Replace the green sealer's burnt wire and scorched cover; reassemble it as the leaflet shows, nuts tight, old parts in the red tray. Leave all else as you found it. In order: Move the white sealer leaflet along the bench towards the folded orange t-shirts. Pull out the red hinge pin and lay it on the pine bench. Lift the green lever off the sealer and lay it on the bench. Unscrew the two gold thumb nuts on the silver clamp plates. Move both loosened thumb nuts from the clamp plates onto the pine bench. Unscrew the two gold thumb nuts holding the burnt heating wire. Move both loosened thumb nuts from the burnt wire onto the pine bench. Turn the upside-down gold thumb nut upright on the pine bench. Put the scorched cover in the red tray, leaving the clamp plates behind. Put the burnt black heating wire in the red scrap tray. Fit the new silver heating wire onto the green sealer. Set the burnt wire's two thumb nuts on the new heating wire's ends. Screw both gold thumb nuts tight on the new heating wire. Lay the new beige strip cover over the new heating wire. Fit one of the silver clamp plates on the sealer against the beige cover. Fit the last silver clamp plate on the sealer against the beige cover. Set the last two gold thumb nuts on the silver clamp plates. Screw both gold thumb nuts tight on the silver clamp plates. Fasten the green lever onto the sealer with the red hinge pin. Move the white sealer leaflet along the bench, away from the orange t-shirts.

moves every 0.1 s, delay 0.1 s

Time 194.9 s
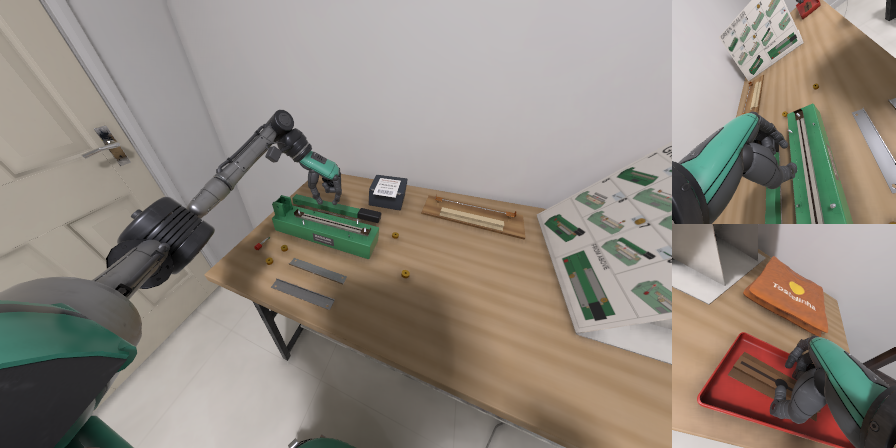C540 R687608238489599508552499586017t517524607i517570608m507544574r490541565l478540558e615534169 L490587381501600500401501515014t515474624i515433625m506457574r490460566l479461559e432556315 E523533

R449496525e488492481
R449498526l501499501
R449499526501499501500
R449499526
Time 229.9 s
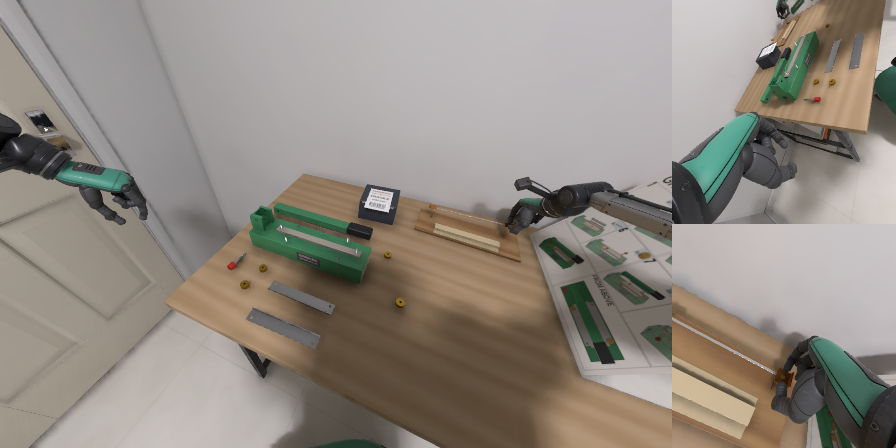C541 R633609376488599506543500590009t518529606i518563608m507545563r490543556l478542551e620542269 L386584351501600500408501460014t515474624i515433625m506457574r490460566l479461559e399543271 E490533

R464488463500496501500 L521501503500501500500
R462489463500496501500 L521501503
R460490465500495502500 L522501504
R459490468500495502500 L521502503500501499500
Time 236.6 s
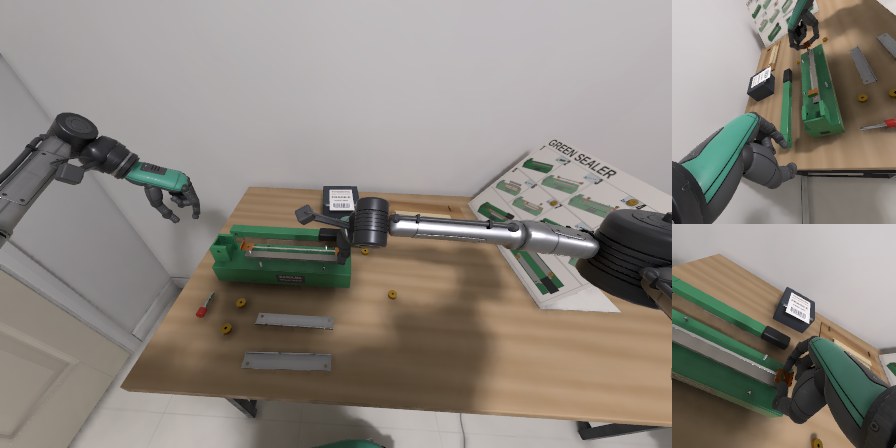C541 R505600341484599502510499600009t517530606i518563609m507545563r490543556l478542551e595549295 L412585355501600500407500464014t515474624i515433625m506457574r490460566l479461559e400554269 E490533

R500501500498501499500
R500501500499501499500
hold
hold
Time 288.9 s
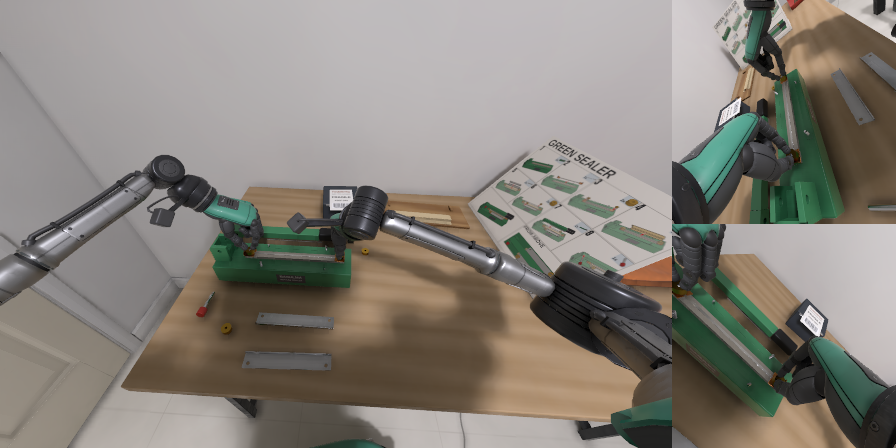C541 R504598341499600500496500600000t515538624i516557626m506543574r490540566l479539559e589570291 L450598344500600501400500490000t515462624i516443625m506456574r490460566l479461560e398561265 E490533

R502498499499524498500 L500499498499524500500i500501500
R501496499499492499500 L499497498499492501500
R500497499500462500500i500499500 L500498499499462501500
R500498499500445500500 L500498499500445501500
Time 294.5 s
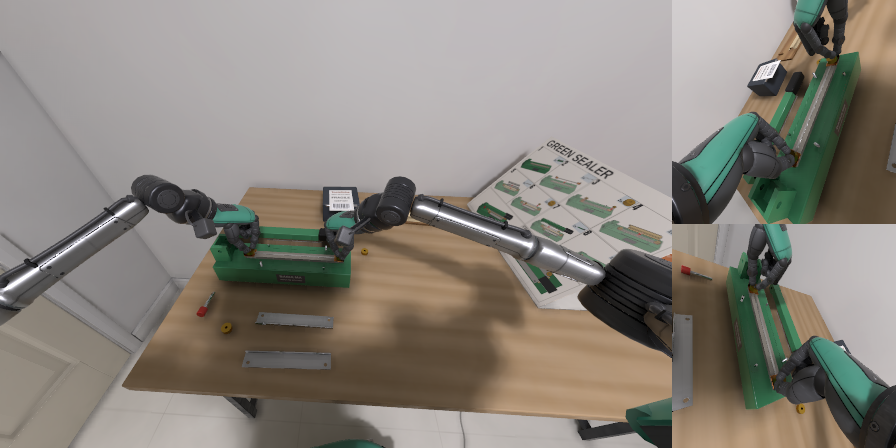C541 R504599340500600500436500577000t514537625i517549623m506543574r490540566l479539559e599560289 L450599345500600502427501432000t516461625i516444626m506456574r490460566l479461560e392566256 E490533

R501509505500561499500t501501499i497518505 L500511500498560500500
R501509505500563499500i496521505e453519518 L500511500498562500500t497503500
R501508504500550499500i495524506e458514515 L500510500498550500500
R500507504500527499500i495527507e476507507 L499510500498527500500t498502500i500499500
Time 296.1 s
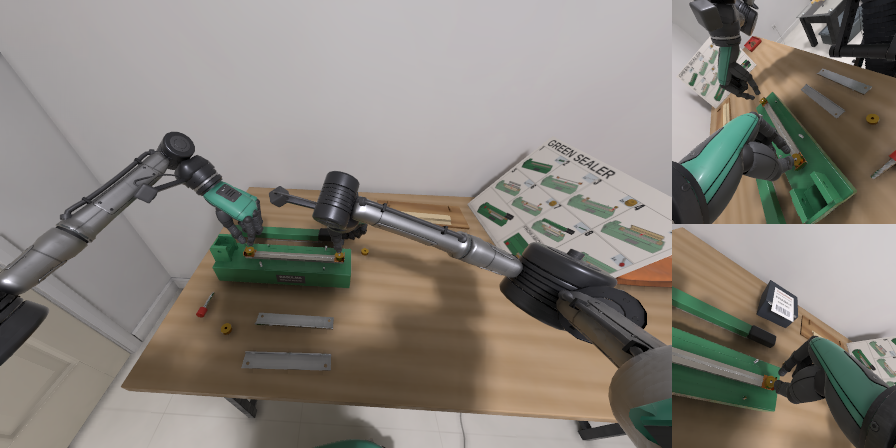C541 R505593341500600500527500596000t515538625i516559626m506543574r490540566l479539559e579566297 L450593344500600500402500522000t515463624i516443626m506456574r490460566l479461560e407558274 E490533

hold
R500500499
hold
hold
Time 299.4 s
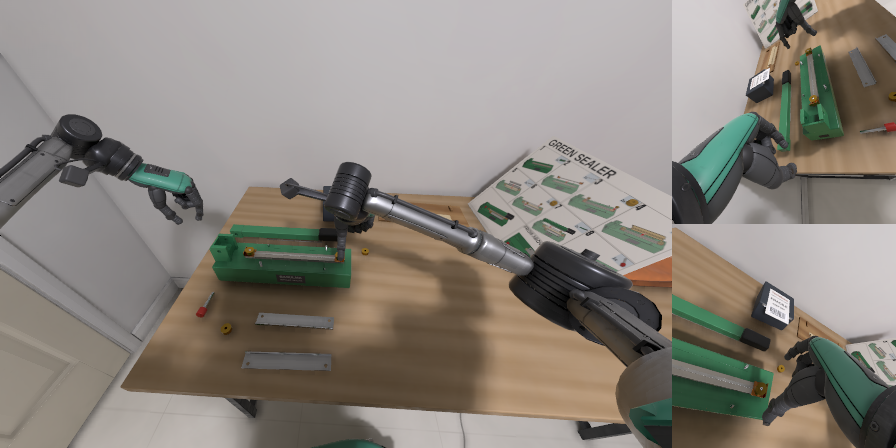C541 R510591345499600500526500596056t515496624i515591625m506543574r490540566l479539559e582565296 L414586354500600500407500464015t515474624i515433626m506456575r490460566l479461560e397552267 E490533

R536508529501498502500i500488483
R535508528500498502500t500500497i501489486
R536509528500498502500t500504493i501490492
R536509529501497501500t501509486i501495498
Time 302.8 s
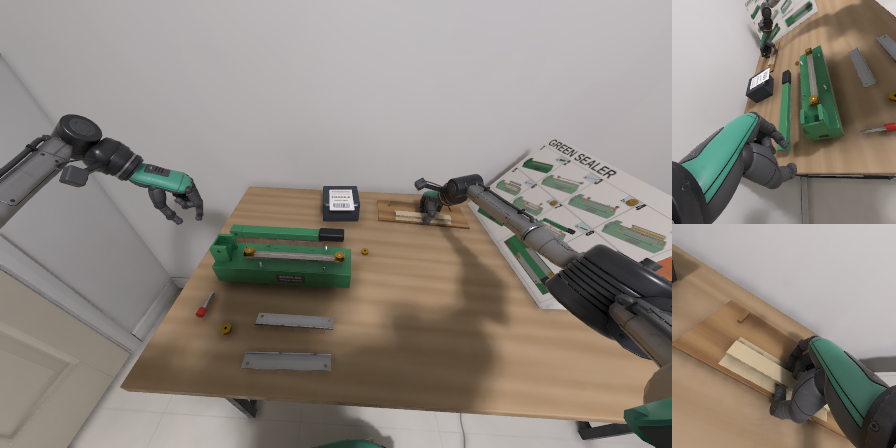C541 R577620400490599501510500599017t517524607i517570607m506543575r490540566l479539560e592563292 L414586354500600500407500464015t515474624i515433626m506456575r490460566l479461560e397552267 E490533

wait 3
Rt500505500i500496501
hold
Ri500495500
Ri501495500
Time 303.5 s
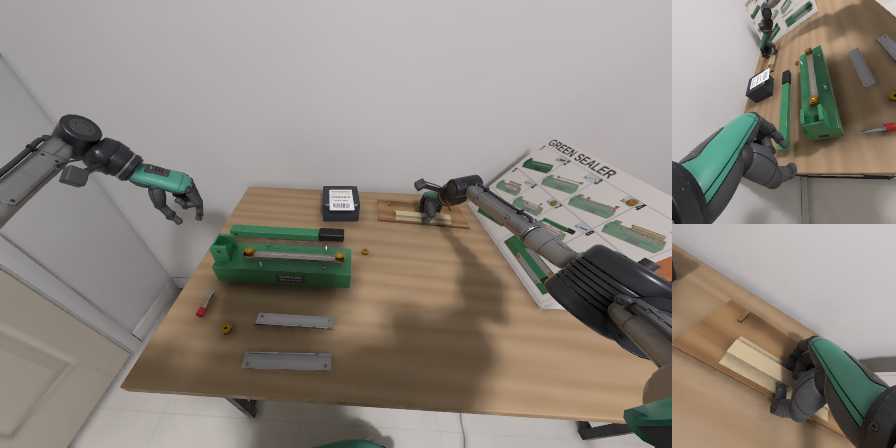C541 R577620400490599501510500599012t517528607i517566608m506543575r490540566l479539560e592563292 L414586354500600500407500464015t515474624i515433626m506456575r490460566l479461560e397552267 E490533

Rt501502500i501495500
Rt500497500i500499500
Rt500500499i500498499m500500499r500500499l500500499
Rt500503498i501497498m500500497r500500497l501500497
Rt500505498i501495497
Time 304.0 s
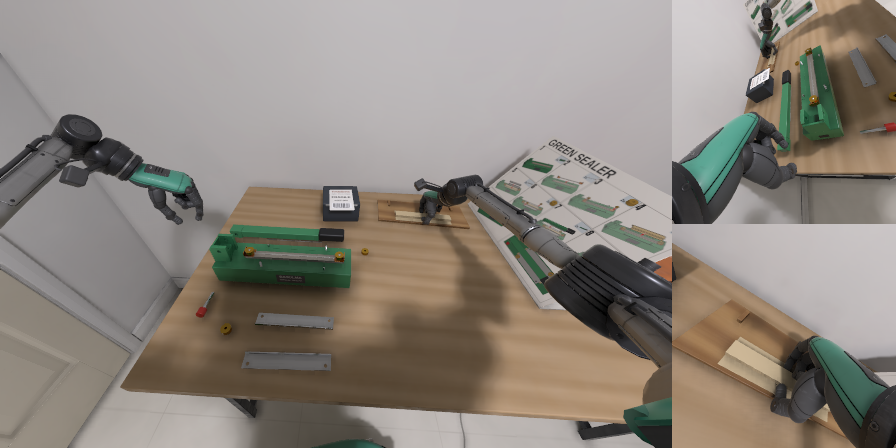C541 R577620400490599501510500599011t517527607i518563608m506543575r490540566l479539560e592563292 L414586354500600500407500464015t515474624i515433626m506456575r490460566l479461560e397552267 E490533

R500500499m500500497r500500497
R500496499t501505498i501493497m500500497r500500497l501500497
R500490500t500505498m500500497
R499485500m500500497r500500497
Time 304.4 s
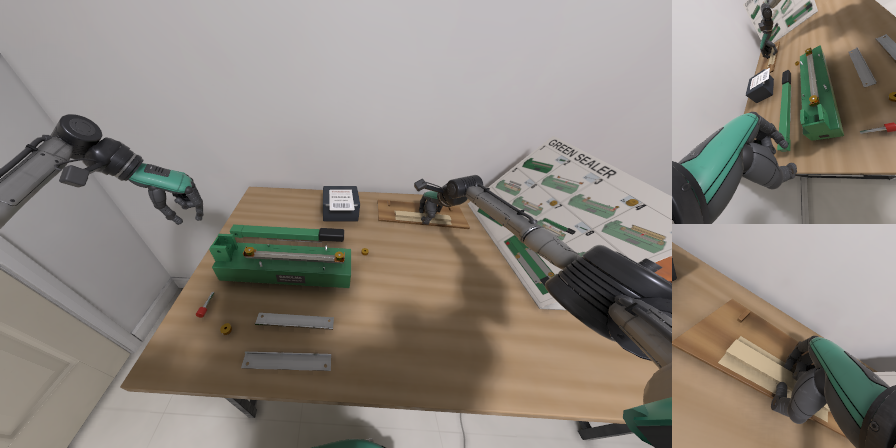C541 R577620400490599501510500599009t518529606i518563607m507543571r490540562l479539557e592563292 L414586354500600500407500464015t515474624i515433626m506456575r490460566l479461560e397552267 E490533

R496485497m500500497r500500497l500500498
R489484493
R479483487i501493497m500500497r500501497l500501498e512495493
R470481483e513495492
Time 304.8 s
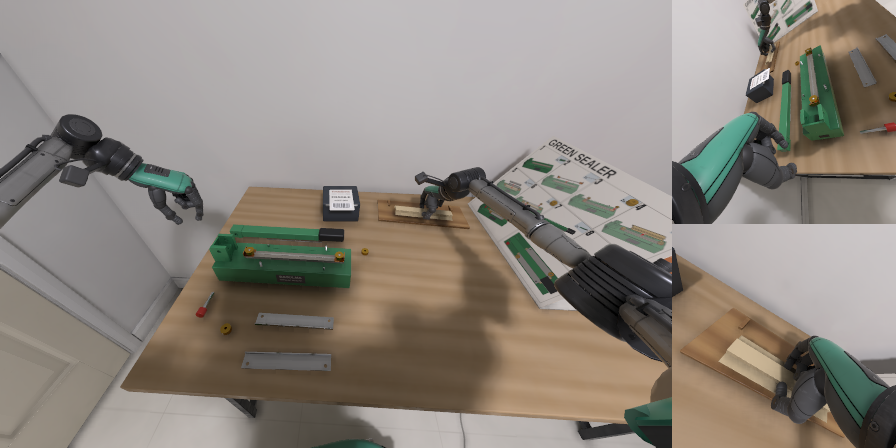C541 R575614399490599501511500599008t518530606i518563608m507544567r490540559l479539554e595561291 L414586354500600500407500464015t515474624i515433626m506456575r490460566l479461560e397552267 E490533

R464479479500499500500m500500497l500501499e511496493
R461479477e508498495
R460478477m500501498r499501499l500501499e505497497
R459480476499499501500
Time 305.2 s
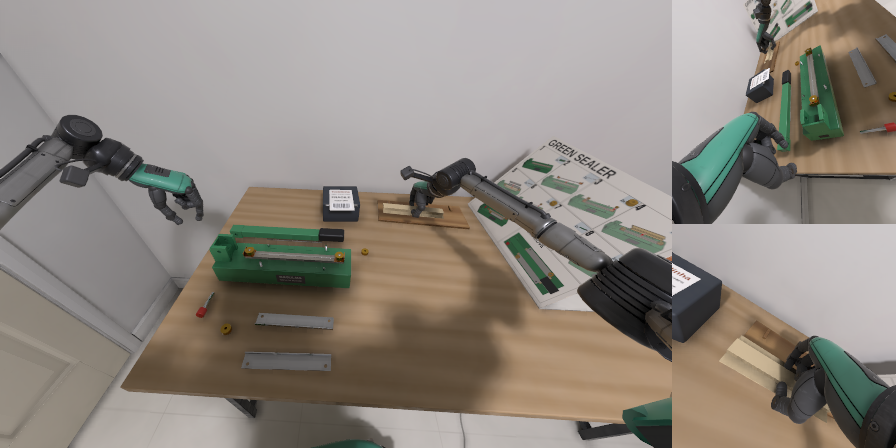C541 R561606391490599502510499599008t518530606i518563608m507544564r491541557l479540552e600560288 L414586354500600500407500464015t515474624i515433626m506456575r490460566l479461560e397552267 E490533

R458482476
R458488475499499500500m500501500r500502499l500501499
R456494475
R456497475499499500500
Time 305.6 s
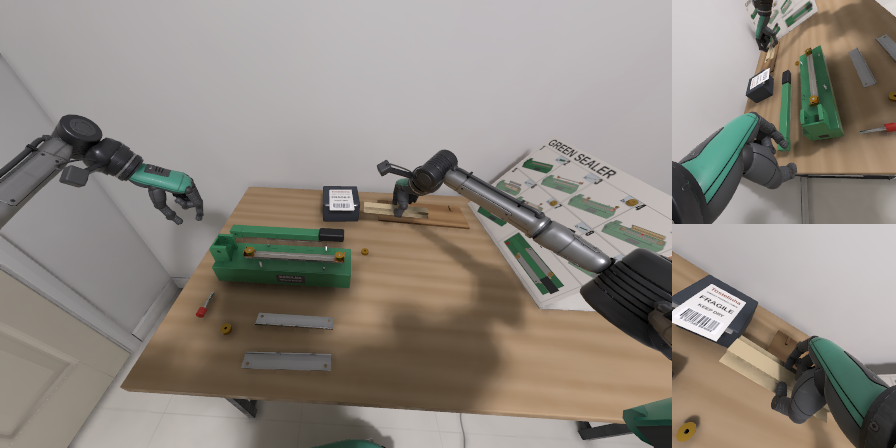C541 R544599381490599502509499600009t518530606i518563608m507545563r490542556l478541551e600560288 L414586354500600500407500464015t515474624i515433626m506456575r490460566l479461560e397552267 E490533

R455499474
R456499474500499500500e487505507
R456500474500499500500e485505508
R456499475e482506509
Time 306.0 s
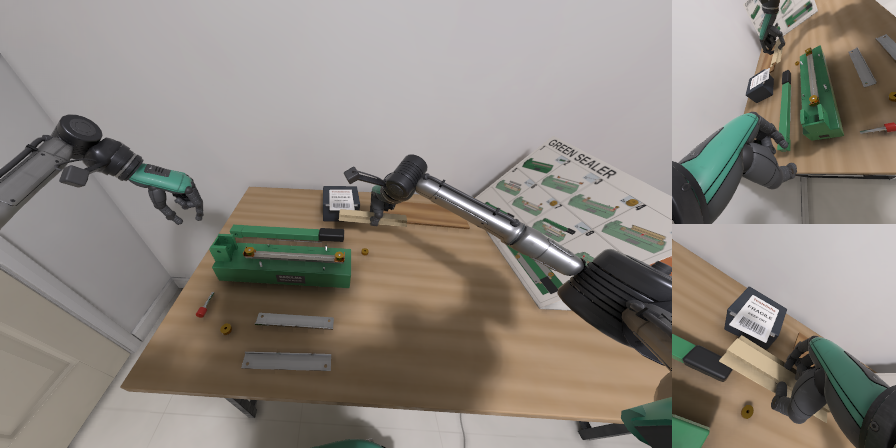C541 R526598370490599501508499600009t518530606i518563608m507545563r490543556l478542551e595563290 L414586354500600500407500464015t515474624i515433626m506456575r490460566l479461560e397552267 E490533

R456499475499499500500e478507510
R456499475e476507510
R456500474500498500500
R457499474
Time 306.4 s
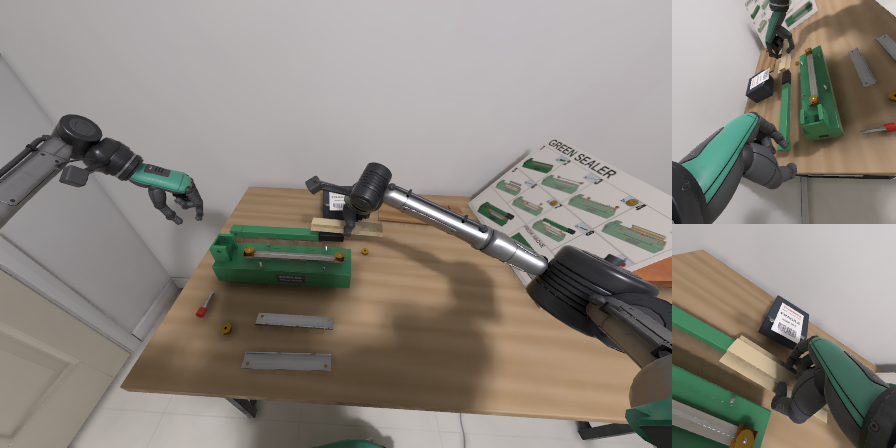C541 R508598360490599501507500600009t518530606i518563608m507545563r490543556l478542551e586565295 L414586354500600500407500464015t515474624i515433626m506456575r490460566l479461560e397552267 E490533

R457499474
R456499474
R456500474499499500500e466503508
R463502479
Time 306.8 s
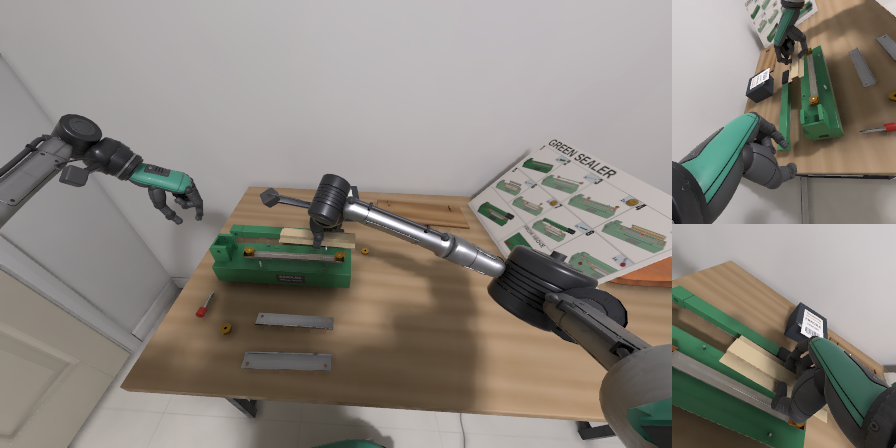C541 R487598347489599501506500600009t518530606i518563608m507545563r490543556l478542551e570569299 L414586354500600500407500464015t515474624i515433626m506456575r490460566l479461560e397552267 E490533

R476506486
R487507492
R495505496
hold
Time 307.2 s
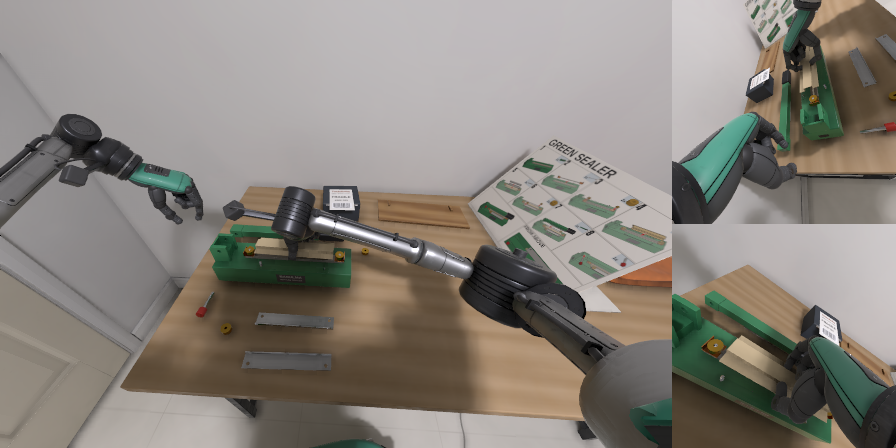C541 R478600342490599500505500600009t518530606i518563608m507545563r490543556l478542551e564570299 L414586354500600500407500464015t515474624i515433626m506456575r490460566l479461560e397552267 E490533

hold
hold
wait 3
R500503501501499497500
R500507501501498495500
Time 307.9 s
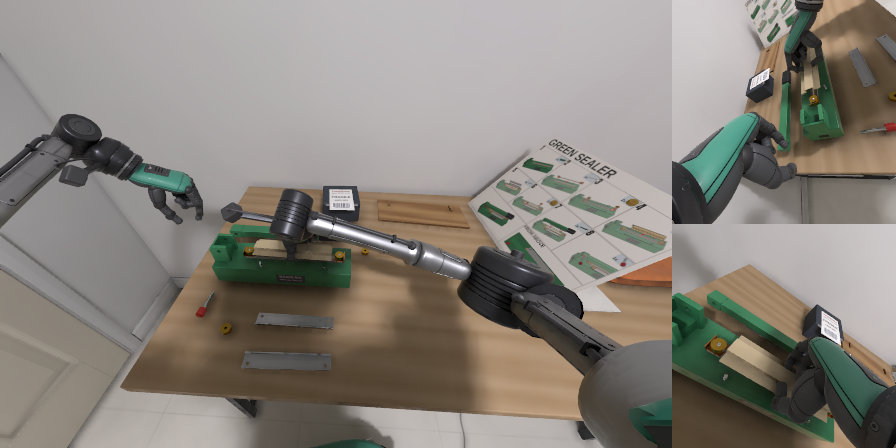C541 R478600342490599500505500600009t518530606i518563608m507545563r490543556l478542551e564570299 L414586354500600500407500464015t515474624i515433626m506456575r490460566l479461560e397552267 E490533

R499509501501498495500
R499508501500499496500
R499505500
R500503498
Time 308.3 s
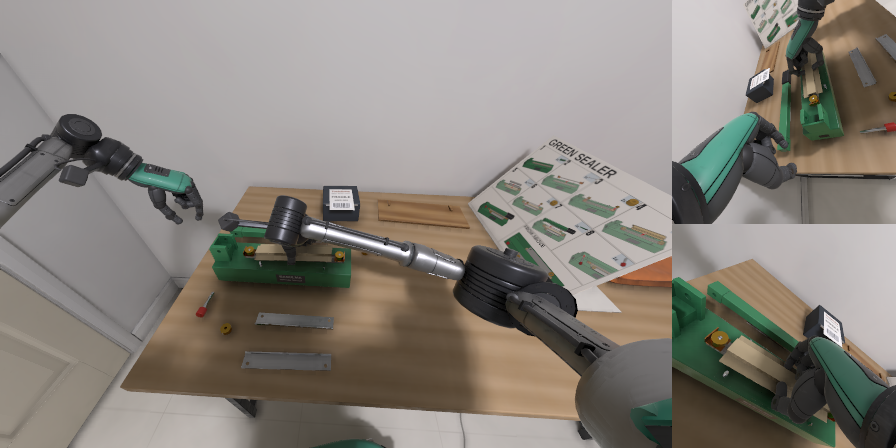C541 R478604343496600501503499600009t518530606i518563608m507545563r490543556l478542551e562570299 L414586354500600500407500464015t515474624i515433626m506456575r490460566l479461560e397552267 E490533

R500503497
R500503497
R500503499
R501503501
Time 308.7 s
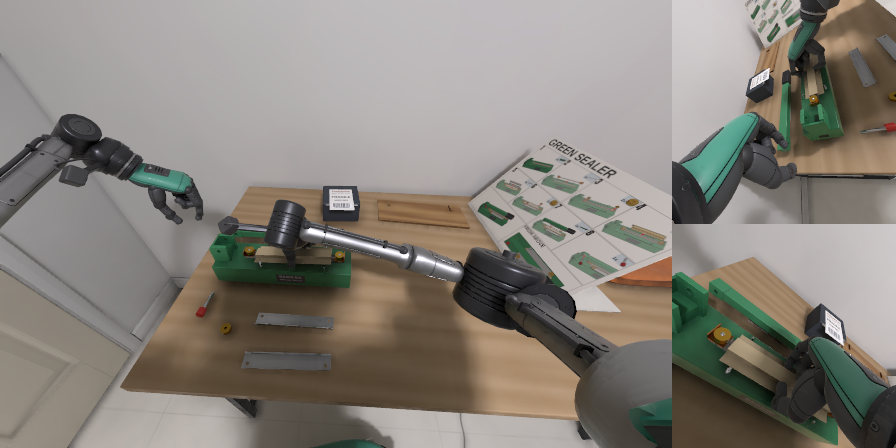C541 R477605342496600501503499600009t518530606i518563608m507545563r490543556l478542551e562571299 L414586354500600500407500464015t515474624i515433626m506456575r490460566l479461560e397552267 E490533

R501504502501500502500
R501505501501500504500
R501504500500499504500
R501503499500500504500
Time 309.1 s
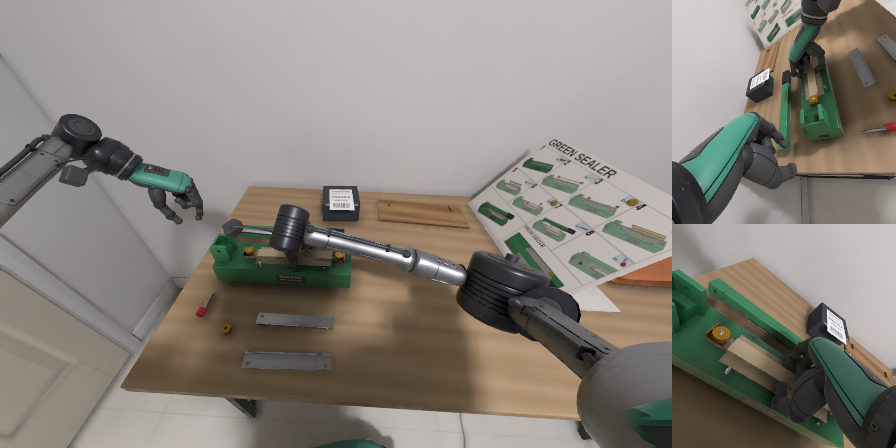C541 R478607342493600502503498600009t518530606i518563608m507545563r490543556l478542551e563572298 L414586354500600500407500464015t515474624i515433626m506456575r490460566l479461560e397552267 E490533

R500502499
R500501500
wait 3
Rt500502499i501496498
Rt500501500i500499500
Rt500499500i500501500
Rt500498500i500502500
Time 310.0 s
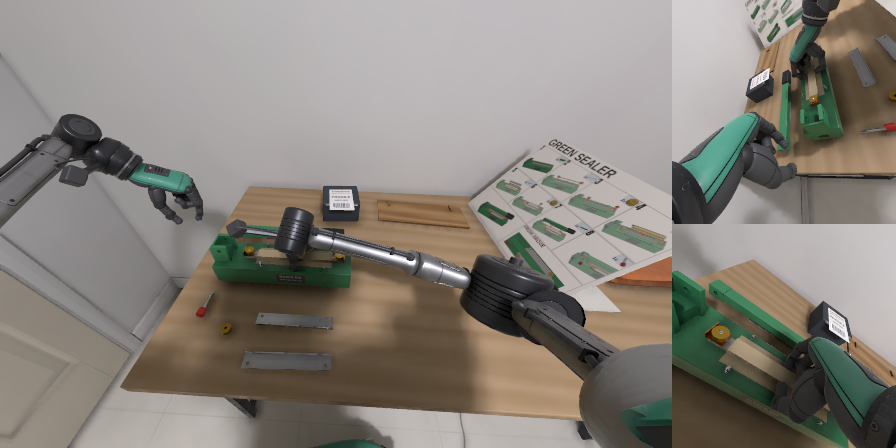C541 R478608342490600502503499600010t518529606i518564608m507545563r490543556l478542551e565573297 L414586354500600500407500464015t515474624i515433626m506456575r490460566l479461560e397552267 E490533

Rt500497500i500502500
Rt500496500i500503500
Rt499493501i499506500m500499504r500499504l500498503
Ri499507500m500499506
Rt499495500m500500506r500498507l501498506
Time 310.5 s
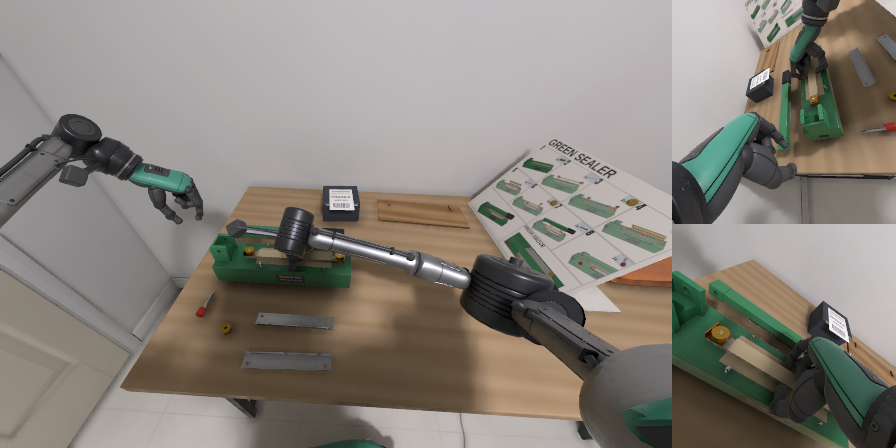C541 R478608342490600502503499600018t517524606i517569608m507545565r490542558l478541552e565573297 L414586354500600500407500464015t515474624i515433626m506456575r490460566l479461560e397552267 E490533

Rt499497500i500501500m500500506l500500504
R500498499m500499506r500499506l501499505
R500492499t500503499i500497499m500499504r500499503
R500488495t500506499i500495498m500500499r500500499l501500500
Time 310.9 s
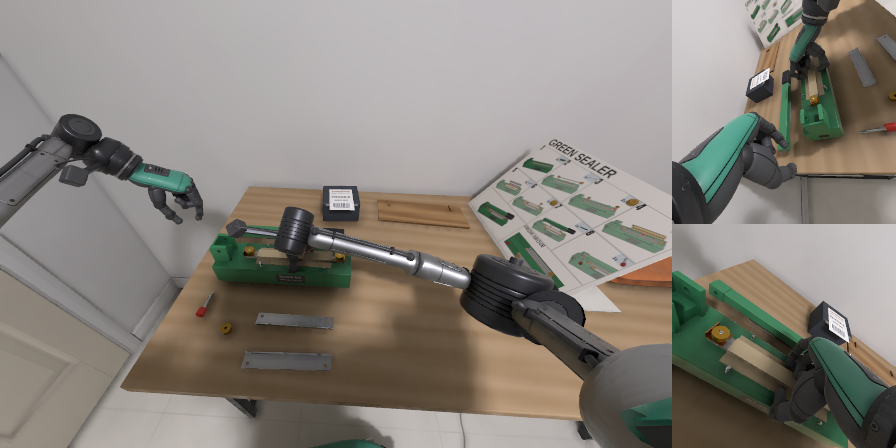C541 R478607342490600502503499600022t516520606i517571608m507544573r490540565l478539558e565573297 L414586354500600500407500464015t515474624i515433626m506456575r490460566l479461560e397552267 E490533

R501487488500500501500t501508499i501494498m500500497r500500497l501500497
R503491476t500499501i500500501m500500501r500500501l500500501e506499499
R504497465500501500500t500498501i499503502r500500502l500500502e507503497
R504503457l500500502e506508494
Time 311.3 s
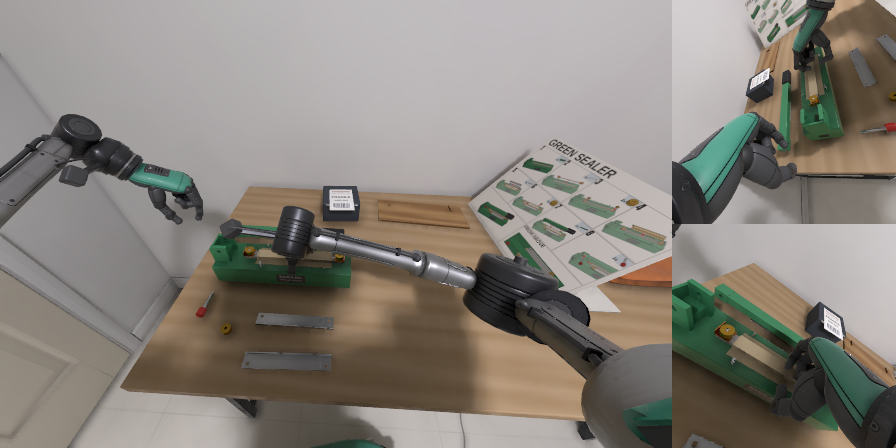C541 R478603335489599502503498600015t517525606i517567607m507543572r490540564l479539558e566572297 L414586354500600500407500464015t515474624i515433626m506456575r490460566l479461560e397552267 E490533

R505509455499501500500t500499500r500500501l500500501e505512491
R505516458499501500500e504513490
R504524463
R503526471
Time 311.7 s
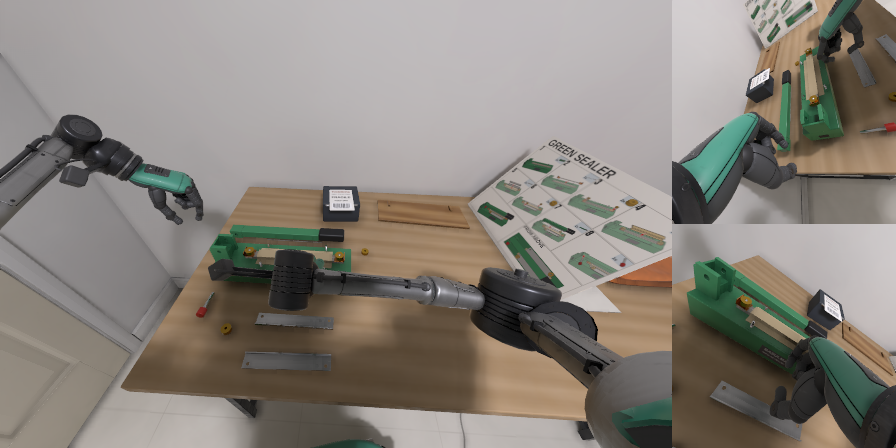C541 R480608318489599502504499600018t517524606i517570608m506544574r490540566l479539559e569576294 L414586354500600500407500464015t515474624i515433626m506456575r490460566l479461560e397552267 E490533

R502521479499501500500
R501513487
R500506494
R500502499
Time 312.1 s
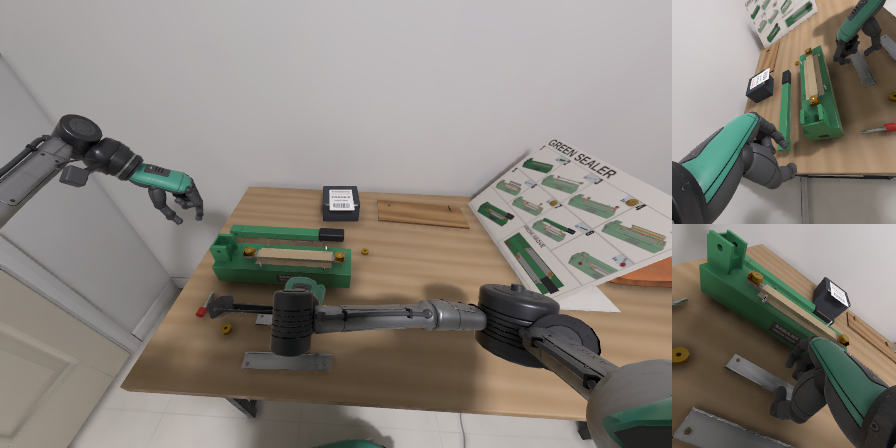C541 R481615310489599501505499600018t517523606i517570608m506544574r490540566l479539559e570581290 L414586354500600500407500464015t515474624i515433626m506456575r490460566l479461560e397552267 E490533

hold
hold
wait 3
R501508498
R501515497
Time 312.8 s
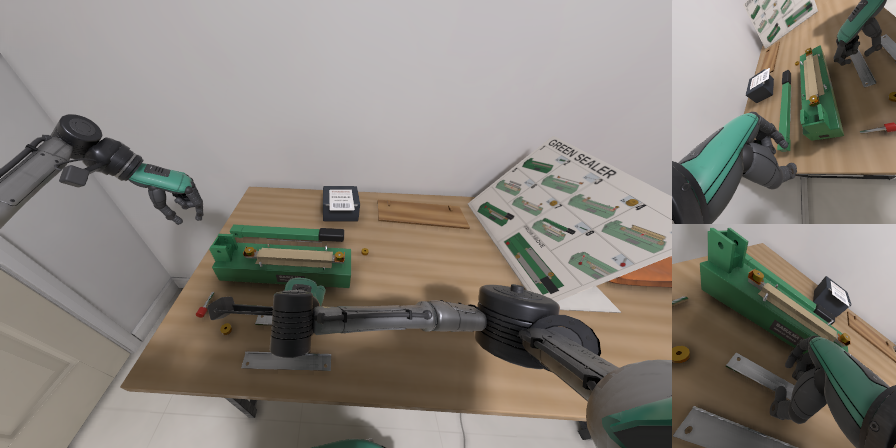C541 R481616310489599501505500600018t517523606i517570608m506544574r490540566l479539559e570581290 L414586354500600500407500464015t515474624i515433626m506456575r490460566l479461560e397552267 E490533

R500516497
R500513498
R500508500
hold
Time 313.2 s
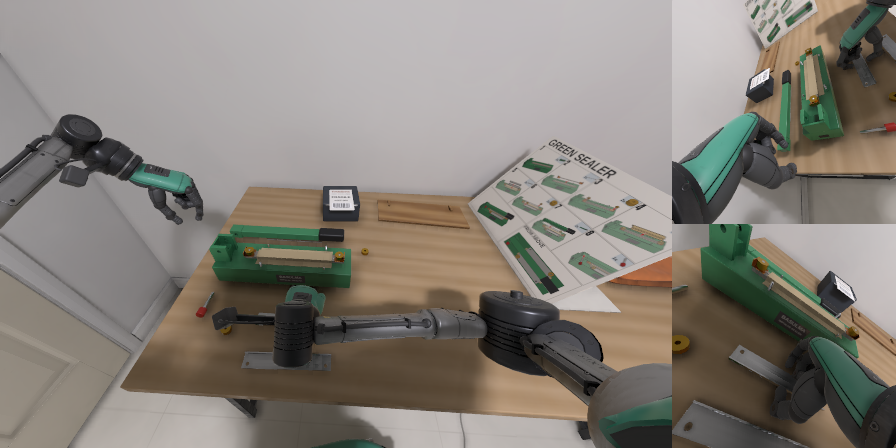C541 R481622309489599501505500600018t517523606i517570608m506544574r490540566l479539560e570583288 L414586354500600500407500464015t515474624i515433626m506456575r490460566l479461560e397552267 E490533

hold
Ri500501500
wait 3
Rt501505500i501495500
hold
Ri501495500
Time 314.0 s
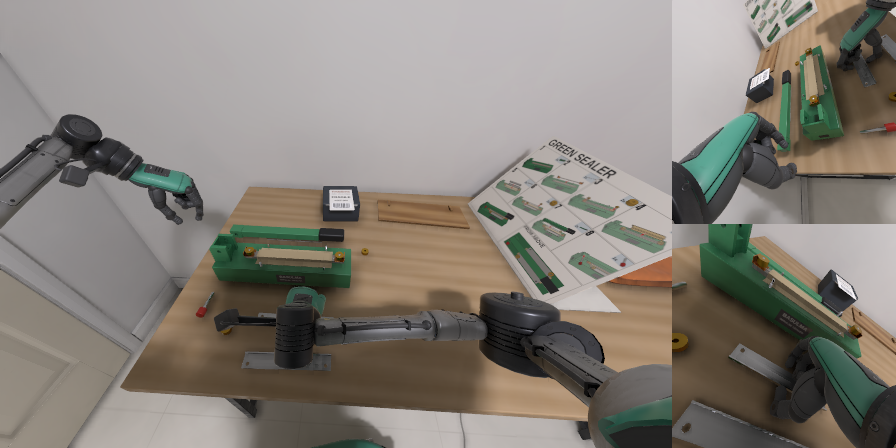C541 R481623309489599501505500600015t517525606i517568608m506544574r490540566l479539560e570583288 L414586354500600500407500464015t515474624i515433626m506456575r490460566l479461560e397552267 E490533

Rt499497500i500495500
Rt500498499i500498499
Rt500501499i500497498m500500498r500500498l500500498
Rt500505498m500500497r500500497l501500497
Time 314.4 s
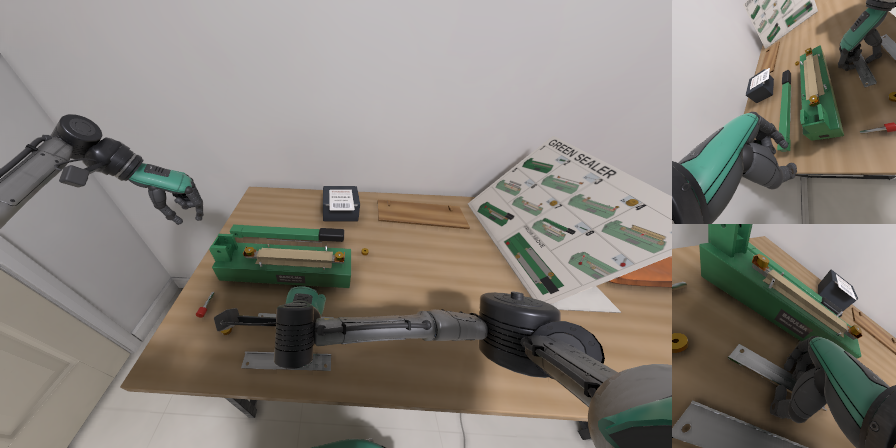C541 R481623309489599501505500600014t517525606i518565608m507544574r490540566l479539559e570583288 L414586354500600500407500464015t515474624i515433626m506456575r490460566l479461560e397552267 E490533

Rt500506499i500497499m500500497
R500498499i501495499m500500497r500500497l501501497
R500494500m500500497r500500497
R500490500i501494498m500500497l500500498e498495505
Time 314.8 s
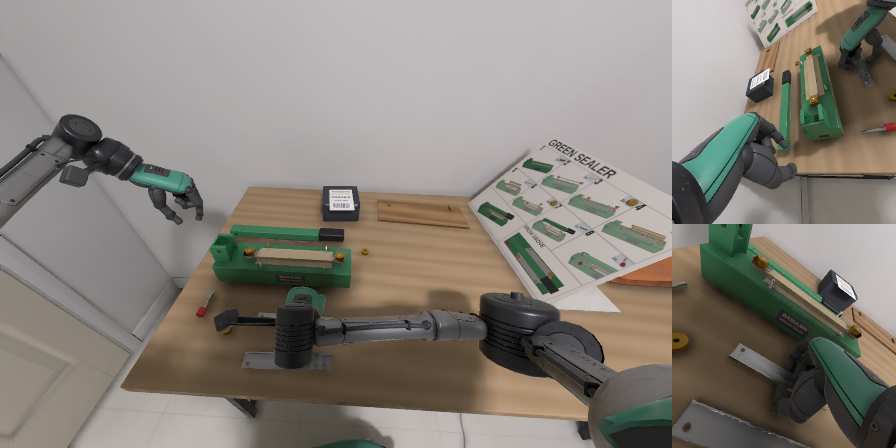C541 R481622309489599501505500600012t517527606i517566608m507544570r490540562l479540556e570583288 L414586354500600500407500464015t515474624i515433626m506456575r490460566l479461560e397552267 E490533

R500488501m500500497r500500497l500500498
R500485504
R499479507499500500500m500500497r500501497l500501498
R498472514498500500500
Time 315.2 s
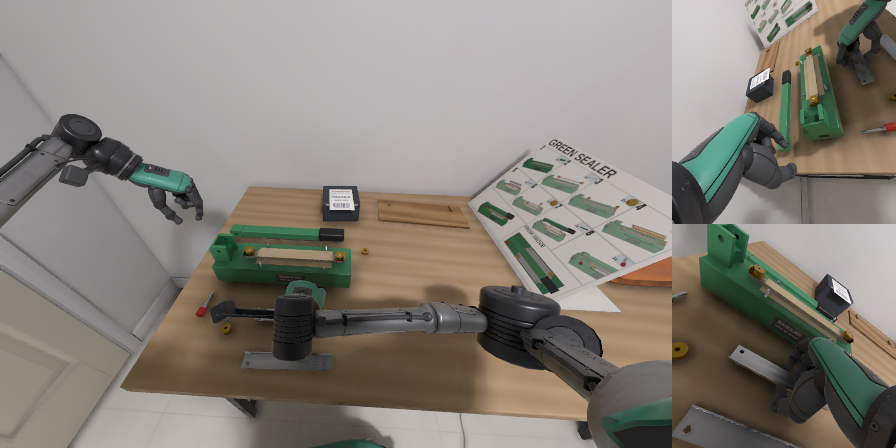C541 R481617310489599501505500600012t517527607i517565608m507544567r490540559l479540553e570582290 L414586354500600500407500464015t515474624i515433626m506456575r490460566l479461560e397552267 E490533

R499467522497500500500m500500497l500501498
R498468530496500500500m500501498r499501498
R497472537494500501500e495482513
R497478542494500501500
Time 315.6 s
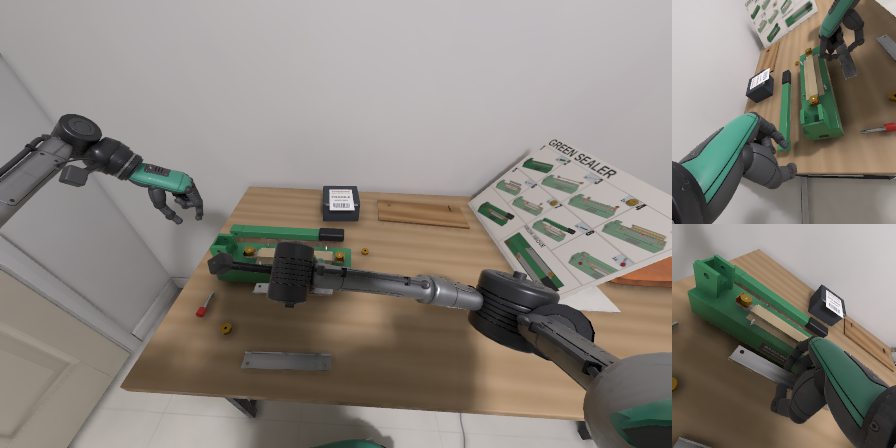C541 R480604320489599496505505600012t517527607i517565608m507544564r490541557l478541551e568577294 L414586354500600500407500464015t515474624i515433626m506456575r490460566l479461560e397552267 E490533

R497481545494500501500m500501499r500502499l500501500
R497488546494500501500
R497496546494500501500
R498503540495500501500
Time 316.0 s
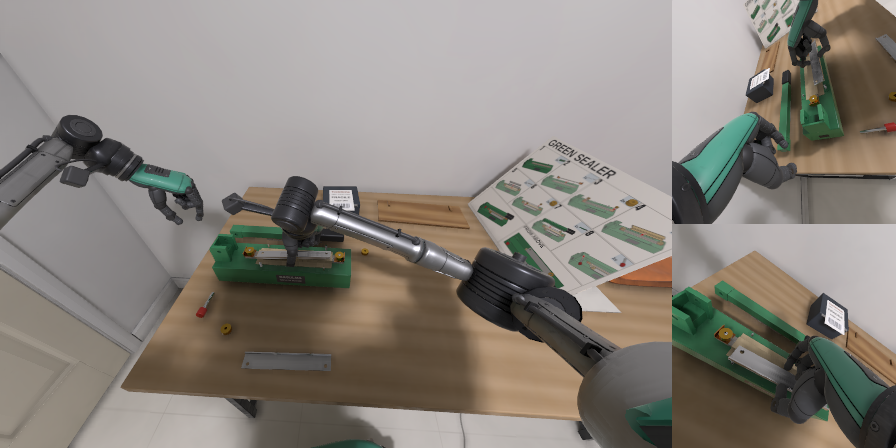C541 R479598338488598486505515599013t517527607i517565608m507545563r490543556l478542551e564571299 L414586354500600500407500464015t515474624i515433626m506456575r490460566l479461560e397552267 E490533

R498507527497500501500
R499508515
R500505506500500500500
hold
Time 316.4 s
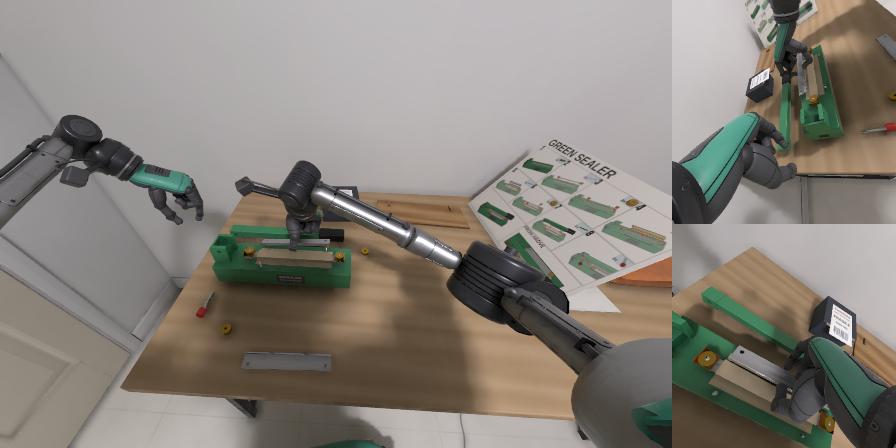C541 R478601349487597481505519598013t517527607i517565608m507545562r490543556l478542551e560569300 L414586354500600500407500464015t515474624i515433626m506456575r490460566l479461560e397552267 E490533

hold
hold
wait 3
R500501500500500502500
R501501500500501504500
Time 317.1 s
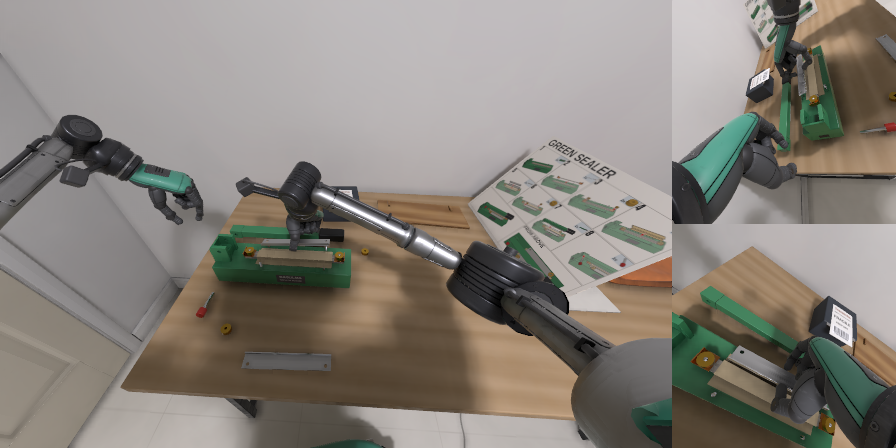C541 R478601349487597481505519598013t517527607i517565608m507545562r490543556l478542551e560569300 L414586354500600500407500464015t515474624i515433626m506456575r490460566l479461560e397552267 E490533

R501502499500501505500
R501501499500500505500
R501501499500500504500e508501499
R501502500500501504500
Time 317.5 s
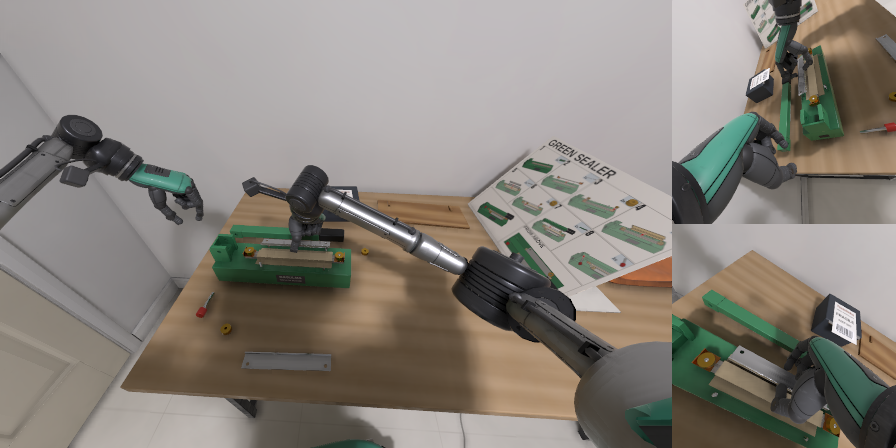C541 R478602348480596481504520598013t517527607i517565608m507545562r490543556l478542551e563571299 L414586354500600500407500464015t515474624i515433626m506456575r490460566l479461560e397552267 E490533

R500502500500500503500
R500502500
R500501500
R501502500
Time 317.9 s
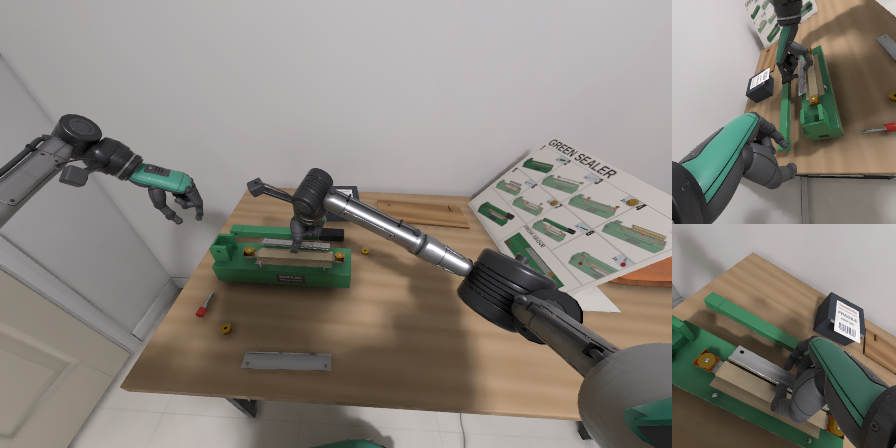C541 R478603349477596481503520598013t517527607i517565608m507545562r490543556l478542551e564571298 L414586354500600500407500464015t515474624i515433626m506456575r490460566l479461560e397552267 E490533

R500502500
R500502499
R500502499500500499500
R500502500500500498500
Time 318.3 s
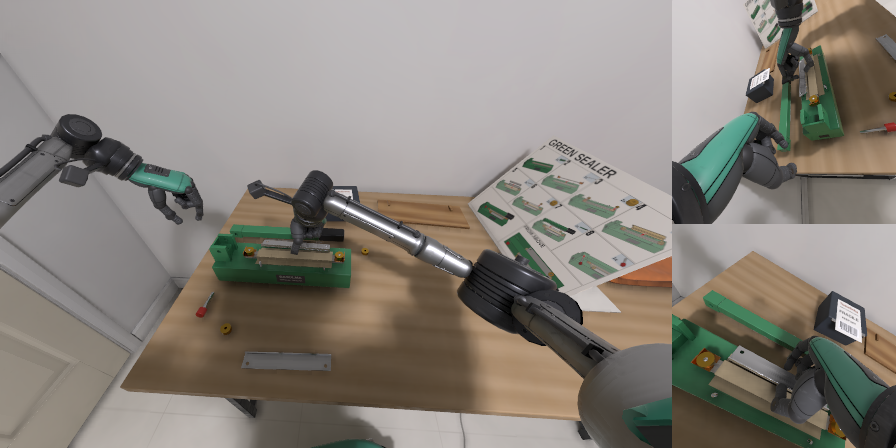C541 R478604348478596481503520598013t517527607i517565608m507545562r490543556l478542551e565572298 L414586354500600500407500464015t515474624i515433626m506456575r490460566l479461560e397552267 E490533

R500502500
hold
R500500500
hold
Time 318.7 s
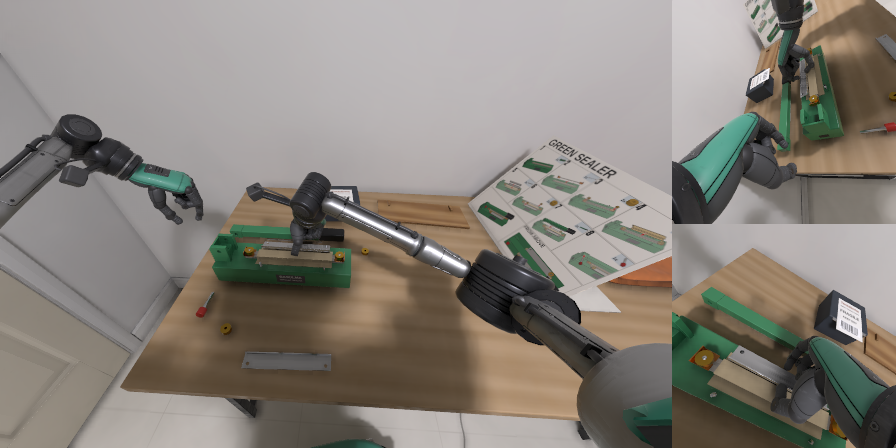C541 R478605349479596481504520598013t517527607i517565608m507545562r490543556l478542551e564572298 L414586354500600500407500464015t515474624i515433626m506456575r490460566l479461560e397552267 E490533

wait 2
R500500500500500499500
R500501500
R500501500500500499500
R500501499500501499500
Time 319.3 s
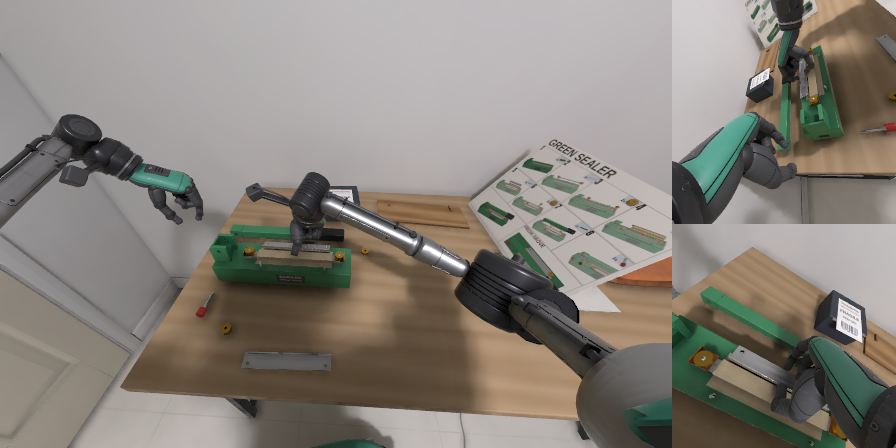C541 R478605349480596481504520598013t517527607i517565608m507545562r490543556l478542551e564571298 L414586354500600500407500464015t515474624i515433626m506456575r490460566l479461560e397552267 E490533

R500501499
R500502500500500499500
hold
R500500500
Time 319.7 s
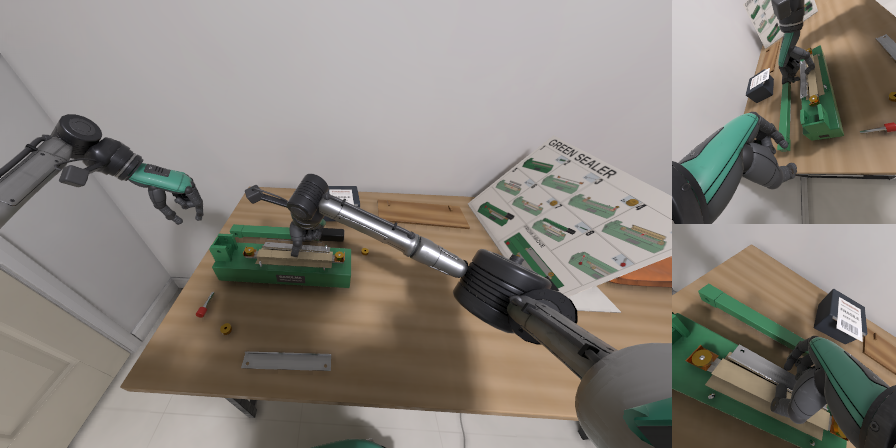C541 R478606349481596481505520598013t517527607i517565608m507545562r490543556l478542551e563572298 L414586354500600500407500464015t515474624i515433626m506456575r490460566l479461560e397552267 E490533

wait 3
R500499499500499500500
R500499499500499499500
hold
R500500500499500498500
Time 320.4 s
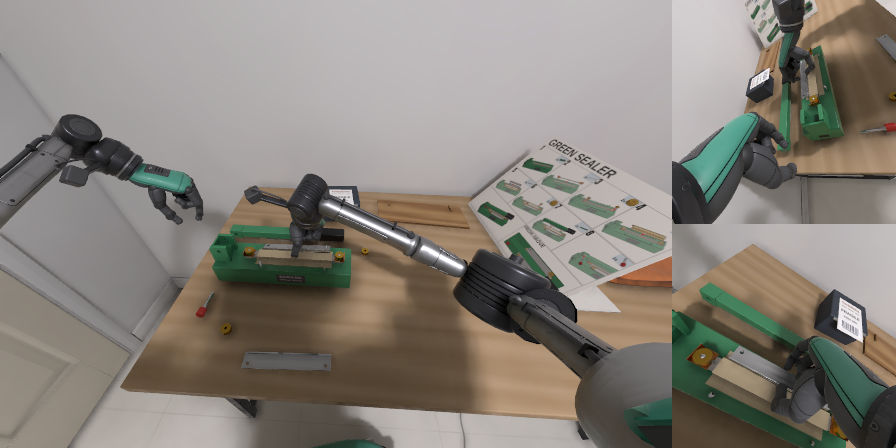C541 R478606348482597481504520598013t517527607i517565608m507545562r490543556l478542551e563571298 L414586354500600500407500464015t515474624i515433626m506456575r490460566l479461560e397552267 E490533

hold
R500500500500500499500
R500500499500500499500
R500501499500500499500
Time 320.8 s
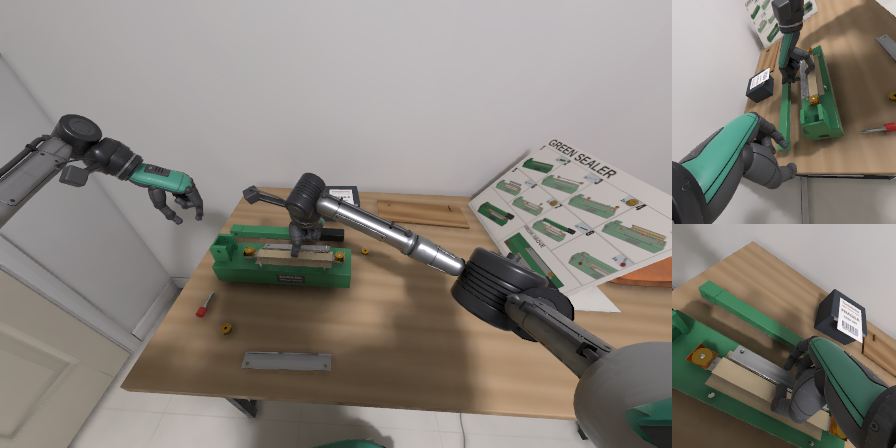C541 R478606349484597480504520598013t517527607i517565608m507545562r490543556l478542551e562571299 L414586354500600500407500464015t515474624i515433626m506456575r490460566l479461560e397552267 E490533

R500501500500500499500
hold
Ri501493496
hold
